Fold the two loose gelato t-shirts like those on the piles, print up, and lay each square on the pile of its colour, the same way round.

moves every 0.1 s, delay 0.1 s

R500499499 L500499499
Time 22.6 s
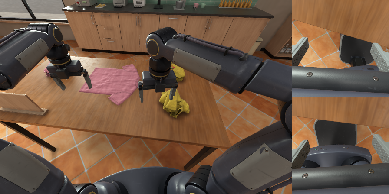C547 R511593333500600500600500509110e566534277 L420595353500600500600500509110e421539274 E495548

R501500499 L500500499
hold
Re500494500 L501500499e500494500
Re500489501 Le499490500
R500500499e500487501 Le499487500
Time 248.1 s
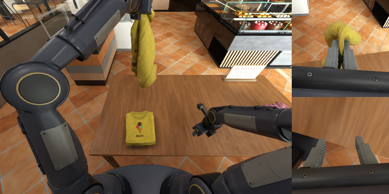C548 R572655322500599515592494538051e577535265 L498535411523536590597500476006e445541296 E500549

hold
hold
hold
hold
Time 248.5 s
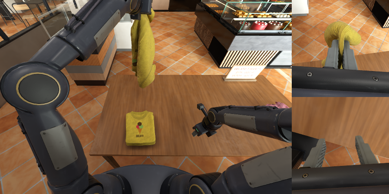C548 R572655322500599515592494538051e577535265 L498535411523536590597500476006e445541296 E500549

hold
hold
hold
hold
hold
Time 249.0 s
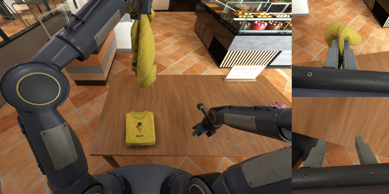C548 R572655322500599515592494538051e577535265 L498535411523536590597500476006e445541296 E500549

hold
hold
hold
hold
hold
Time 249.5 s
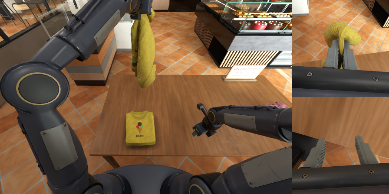C548 R572655322500599515592494538051e577535265 L498535411523536590597500476006e445541296 E500549

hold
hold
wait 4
B500497500
B500490500
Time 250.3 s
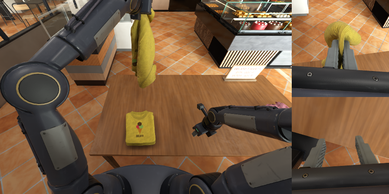C548 R572655322500599515592494538051e577535265 L498535411523536590597500476006e445541296 E500549

B500481500
B500471500
B500462500
B500455500
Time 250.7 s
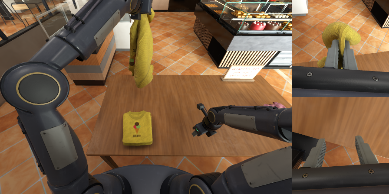C548 R572655322500599515592494538051e580535265 L498535411523536590597500475006e448541296 E500549

B500448500
B500441499
B500436499
B500433500
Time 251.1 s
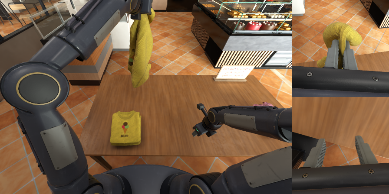C548 R572655322500599515592494538051e578535265 L498535411523536590597500475006e446541296 E500549

B500430500
B500427500
B500427499
B500426499
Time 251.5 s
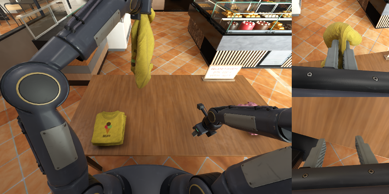C548 R572655322500599515592494538051e577535265 L498535411523536590597500475006e445541296 E500549

B500428500
B500432500
B500435500
B500439499
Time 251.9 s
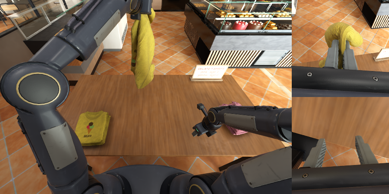C548 R572655322500599515592494538051e577535265 L498535411523536590597500476006e445541296 E500549

B500446500
B500453500
B500460500
B500470499
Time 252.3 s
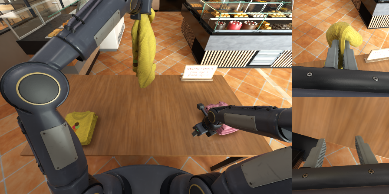C548 R572655322500599515592494538051e577535265 L497535411523536590597500476006e445541296 E500549

B500478500
B500488500
hold
hold
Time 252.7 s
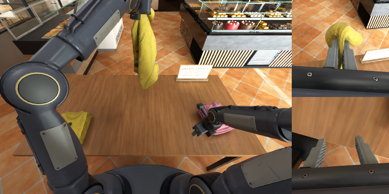C548 R572655322500599515592494538051e577535265 L497535411523536590597500476006e444541296 E500549

hold
hold
hold
hold
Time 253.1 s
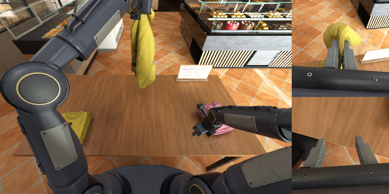C548 R572655322500599515592494538051e578535265 L498535411523536590597500476006e445541296 E500549

hold
hold
hold
hold
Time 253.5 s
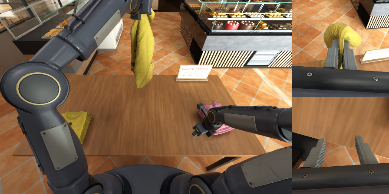C548 R572655322500599515592494538051e578535265 L498535411523536590597500476006e445541296 E500549

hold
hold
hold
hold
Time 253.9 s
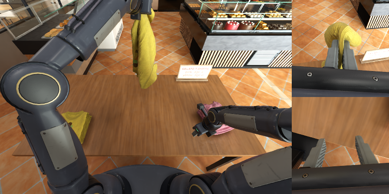C548 R572655322500599515592494538051e578535265 L498535411523536590597500476006e445541296 E500549

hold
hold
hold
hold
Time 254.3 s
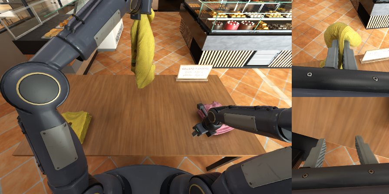C548 R572655322500599515592494538051e578535265 L498535411523536590597500476006e445541296 E500549

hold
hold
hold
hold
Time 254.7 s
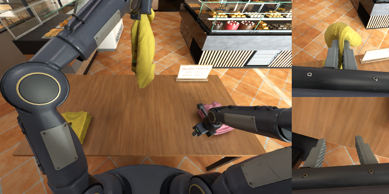C548 R572655322500599515592494538051e578535265 L498535411523536590597500476006e445541296 E500549

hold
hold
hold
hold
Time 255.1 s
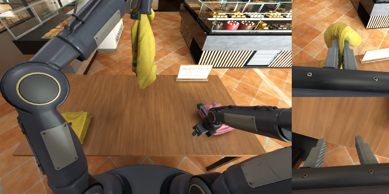C548 R572655322500599515592494538051e577535265 L498535411523536590597500476006e445541296 E500549

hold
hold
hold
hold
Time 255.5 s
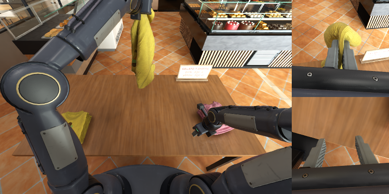C548 R572655322500599515592494538051e577535265 L498535411523536590597500476006e445541296 E500549

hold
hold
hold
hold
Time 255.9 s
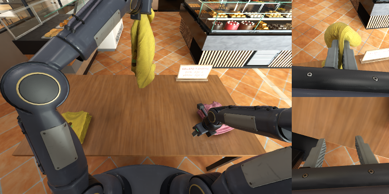C548 R572655322500599515592494538051e577535265 L498535411523536590597500476006e445541296 E500549

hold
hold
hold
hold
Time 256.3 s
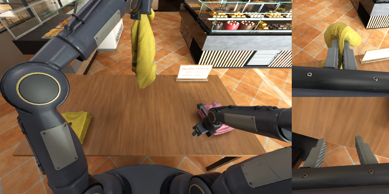C548 R572655322500599515592494538051e577535265 L498535411523536590597500476006e445541296 E500549

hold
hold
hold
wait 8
L495499496
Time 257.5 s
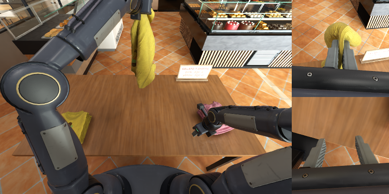C548 R572655322500599515592494538051e577535265 L498535411523536590597500476006e445541296 E500549

L490499493500499500500
L485499491
L483500489499499500500
L479502487498499500500
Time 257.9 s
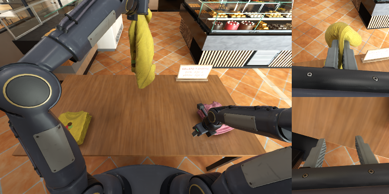C548 R572655322500599515592494538051e577535265 L494536409522537590597500477006e443540293 E500549

L476503486498498500500
L472504484499497500500
L470506482499497500500
L466509479498497500500
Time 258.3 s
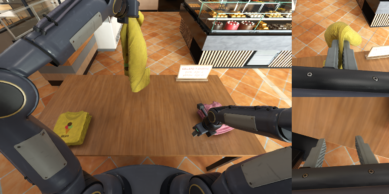C548 R572655322500599515592494538051e578535265 L484537404519538590598500480006e436537286 E500549

L464512477497497501500
L462516477497496501500
L461520476497496501500
L463525475497496500500
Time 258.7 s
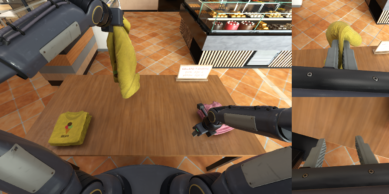C548 R572655322500599515592494538051e578535265 L468543395514542590599500485006e428535274 E500549

L465529474497495500500
L470534476496496500500
L475538479496498501500
L480543483497499501500
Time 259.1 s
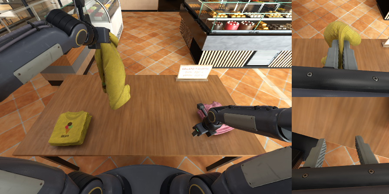C548 R572655322500599515592494538051e578535265 L455556385509546588600500490006e422535261 E500549

L485546485497500500500
L492548486497501500500
L500549487497502501500
L513546490497503501500
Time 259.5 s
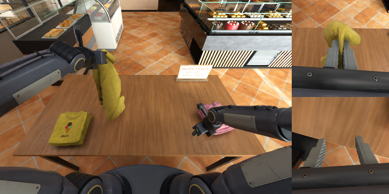C548 R572655322500599515592494538051e578535265 L450576379509549586599500489006e421535255 E500549

L524542493497504500500
L533539496497504500500
L537536498497504501500
L539533500497504501500
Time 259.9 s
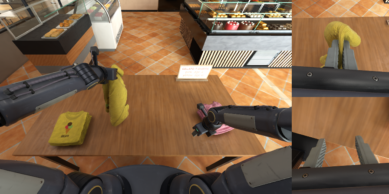C548 R572655322500599515592494538051e578535265 L460594377513553584599500484006e422535260 E500549

L540531500497504500500
L540531500498503500500
L540530500498503500500
L540532499498504500500
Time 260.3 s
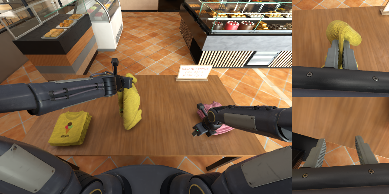C548 R572655322500599515592494538051e578535265 L477608378517556581598501479006e427535273 E500549

L539534499497504500500
L536535498497504501500
L536535498496504501500
L536536497496504501500
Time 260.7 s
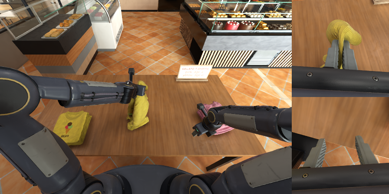C548 R572655322500599515592494538051e578535265 L493622378521560577596501474006e435538287 E500549

L535535498497504501500
L536536497497504501500
L537536498496504501500
L537536498496505501500
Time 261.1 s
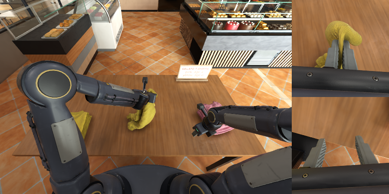C548 R572655322500599515592494538051e578535265 L508638377524565573595500468006e445544301 E500549

L536535498496505501500
L535535498496504501500
L536535498497504501500
L535535498497504501500
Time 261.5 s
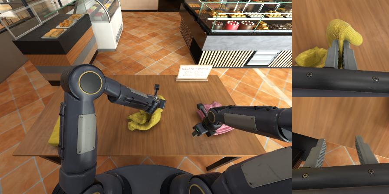C548 R572655322500599515592494538051e577535265 L523653377527569567593500463006e457554313 E500549

L534534498497504501500e532527515
L533531499497504501500
L531529499497503501500
L528526499498503501500
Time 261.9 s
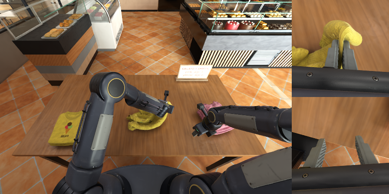C548 R572655322500599515592494538051e577535265 L538667377529573562591500458006e470565320 E500549

L525524499498503501500
L522520499498503501500
L519518499498502500500
L516515499499502500500
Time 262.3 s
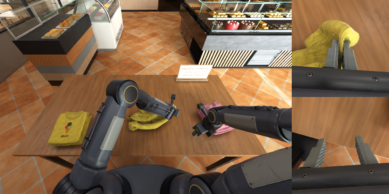C548 R572655322500599515592494538051e577535265 L548677377529575559589500455006e480575323 E500549

L515513499499502500500
L511510499499502500500
L508507499
L504504499
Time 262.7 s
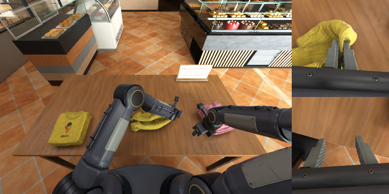C548 R572655322500599515592494538051e577535265 L554683377531576557588500453006e485581323 E500549

hold
hold
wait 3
L500498500
hold
